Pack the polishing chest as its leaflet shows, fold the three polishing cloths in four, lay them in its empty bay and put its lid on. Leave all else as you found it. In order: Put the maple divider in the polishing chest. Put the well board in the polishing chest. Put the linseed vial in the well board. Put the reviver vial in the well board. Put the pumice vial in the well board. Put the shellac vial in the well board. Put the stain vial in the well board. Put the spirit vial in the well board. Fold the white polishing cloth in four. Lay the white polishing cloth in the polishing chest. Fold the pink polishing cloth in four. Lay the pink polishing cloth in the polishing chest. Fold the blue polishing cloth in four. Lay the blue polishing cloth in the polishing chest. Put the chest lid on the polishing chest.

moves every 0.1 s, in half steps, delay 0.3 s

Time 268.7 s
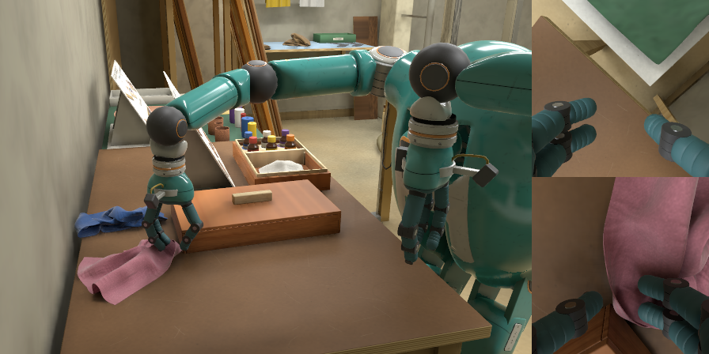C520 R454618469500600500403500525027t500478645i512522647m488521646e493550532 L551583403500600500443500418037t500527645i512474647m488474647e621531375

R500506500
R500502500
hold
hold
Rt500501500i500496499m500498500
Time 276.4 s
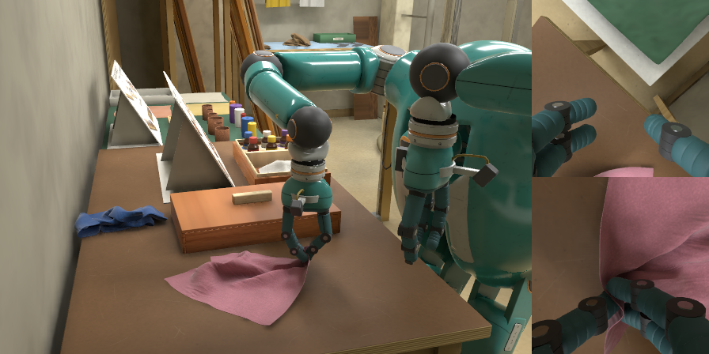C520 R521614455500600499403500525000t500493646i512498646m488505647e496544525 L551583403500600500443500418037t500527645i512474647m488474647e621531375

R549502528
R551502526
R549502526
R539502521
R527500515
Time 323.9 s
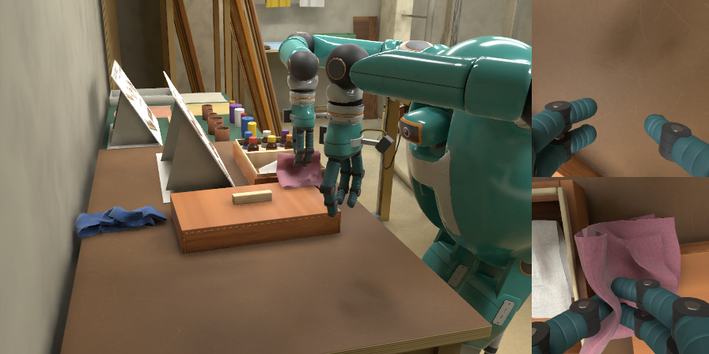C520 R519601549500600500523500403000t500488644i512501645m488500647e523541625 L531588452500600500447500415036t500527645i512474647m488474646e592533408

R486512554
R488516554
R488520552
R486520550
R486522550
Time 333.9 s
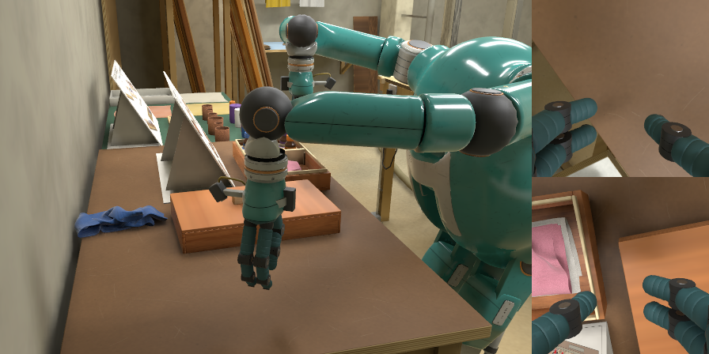C520 R519581543500600500515500401035t500473645i512525646m488526646e522530617 L498599412500600500538500592036t500527645i512474647m488474646e572544420

L500500500
hold
hold
hold
B502497496
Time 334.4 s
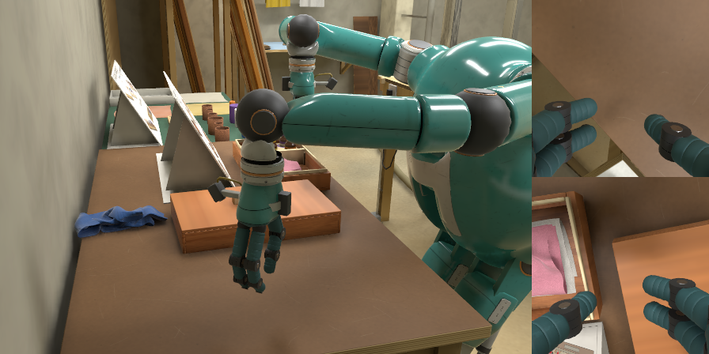C520 R519581542500600500515500401035t500473645i512525646m488526646e522530617 L497599411500600500545500589036t500527645i512474647m488474646e571545420

B506492490
B510486483
B513480476
B516474470
B519470465
B521467461
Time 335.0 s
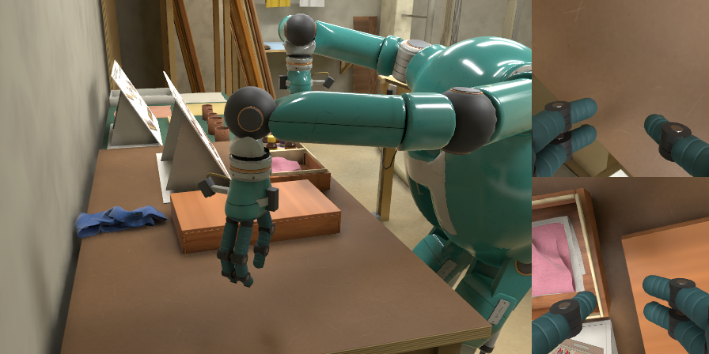C520 R514581551500600500510500401035t500473645i512525646m488526646e521530626 L486599422500600500549500587036t500527645i512474647m488474646e561545427

B523465458
B523464457
B523464457
B522464457
B521466459
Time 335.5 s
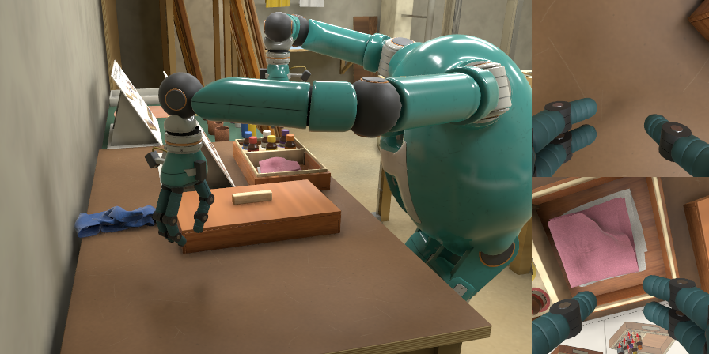C520 R503581580500600500497500400035t500473645i512525646m488526646e520530656 L458599455500600500560500580036t500527645i512474647m488474646e530545454

R500500500 B520469463
B518473468
B515478473
B511483479
B507488486
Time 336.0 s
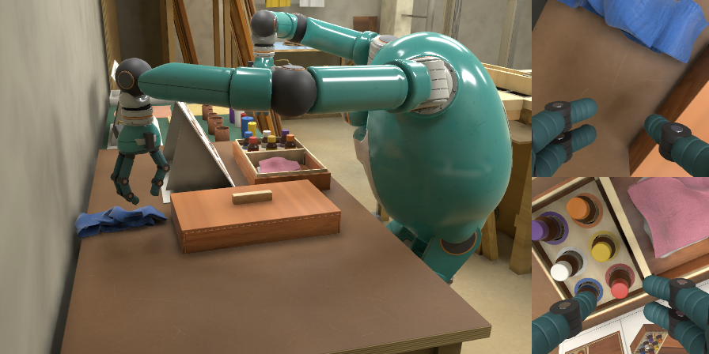C520 R495581616500600500481500402035t500473645i512525646m488526646e523530685 L430599500500600500572500569036t500527645i512474647m488474646e503544484

B503494494
hold
hold
hold
hold
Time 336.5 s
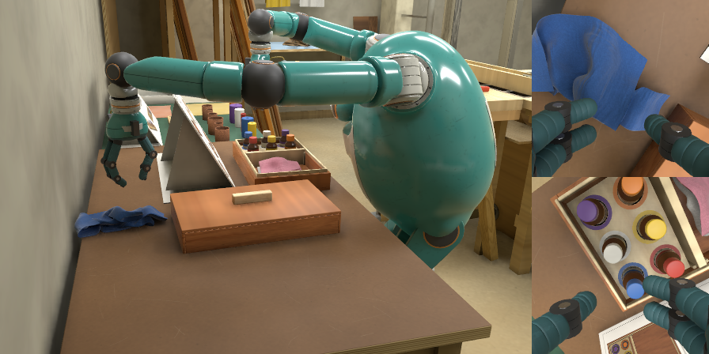C520 R494581627500600500477500403035t500473645i512525646m488526646e525530694 L424599514500600500575500566036t500527645i512474647m488474646e497544494

hold
hold
hold
L496506504500502500500t500499500i500501500m500501500
L494514510500506500500t500497500i500502500m500502500
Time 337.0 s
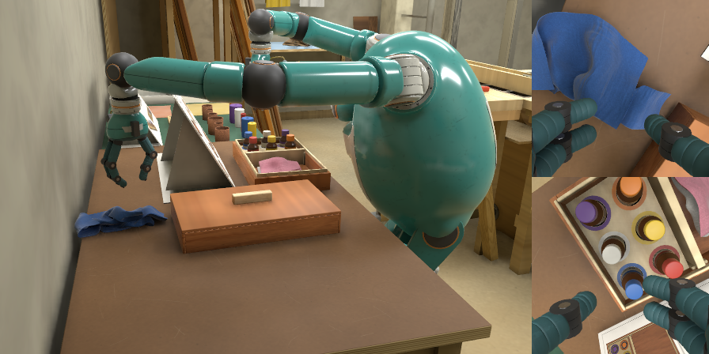C520 R494581626500600500477500403035t500473645i512525646m488526646e525530694 L424599513500600500575500566036t500527645i512474647m488474646e497545494

L490522514498510500500t500500501i500501500m500499500
L485526515498512502500t500500501m500501500
L485528519500512502500t500501500
L485528517500512502500
L483528517498514500500
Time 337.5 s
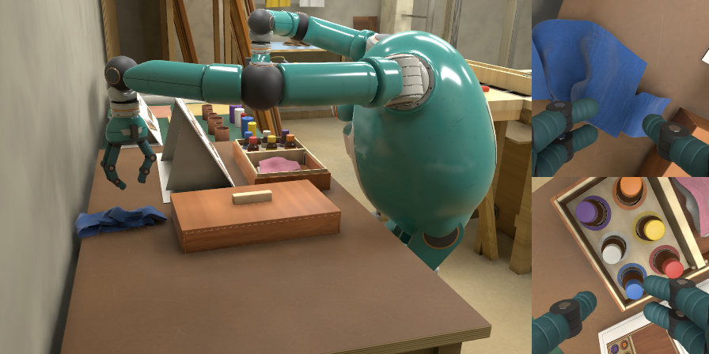C520 R494581626500600500477500403035t500473645i512525646m488526646e525530694 L423603515500600500579500562034t500526646i512475647m488475646e495547497

L485526517498512500500
L487522516500510502500
L492516510500508502500m500499500
L496508506
hold
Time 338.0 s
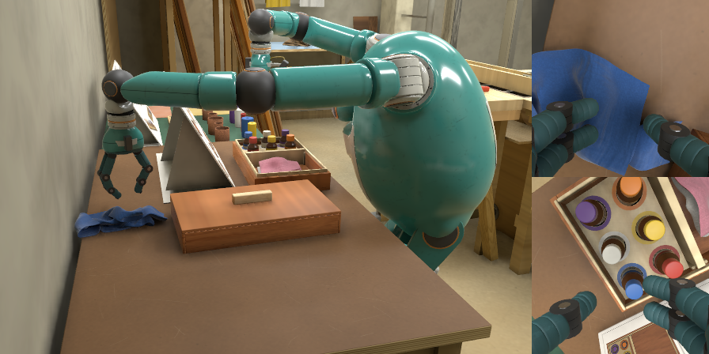C520 R494581626500600500477500403035t500473645i512525646m488526646e525530694 L418611521499600499586501552034t500527645i512475647m488475646e492550505

hold
hold
L498506500500502500500
L498512500500504500500
L498520502500506500500
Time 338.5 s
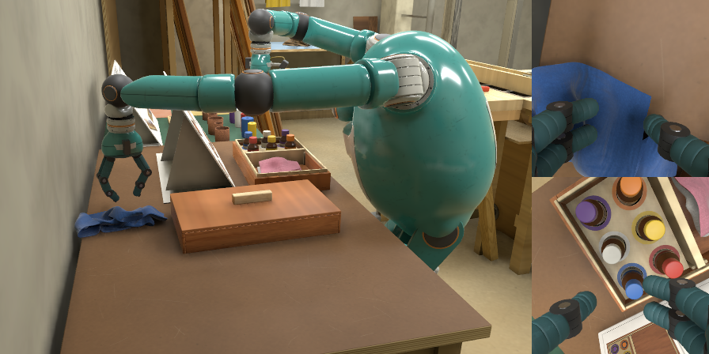C520 R494581626500600500477500403035t500473645i512525646m488526646e525530694 L418612521499600499587502550035t500527645i512475647m488475646e492551506

L496524502498508500500
L496526504498508500500
L496524504500508500500
L498520502500508500500
L498514500500506500500
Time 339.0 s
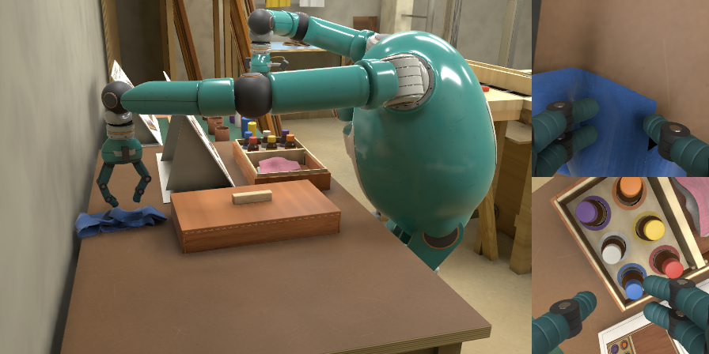C520 R494581626500600500477500403035t500473645i512525646m488526646e525530694 L417617522499600499589502545035t500527645i512475647m488475646e491553509

L498508500
hold
hold
hold
L500500500
